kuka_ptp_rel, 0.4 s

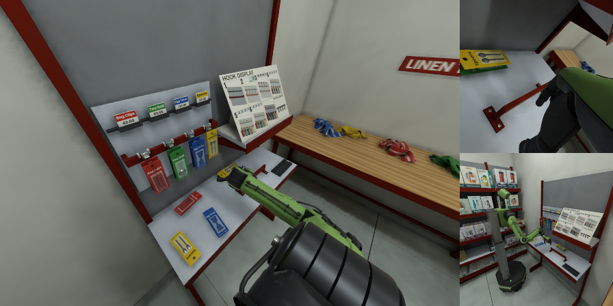R joints -1 44 110 -95 67, 426 -476 128, -4 -18 -98, 46 -88 14, 40, tips 15 9 125, 15 84 126, 7 44 74, -10 40 66. Torso joints 744. Base. Head -44 38. Camera 111 -61 732, 56 -55 -62, -70 -71 0

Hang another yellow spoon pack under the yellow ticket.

PTP_REL {A1 6.44, A2 -2.59, A3 -9.75, A4 10.29, A5 -16.56}
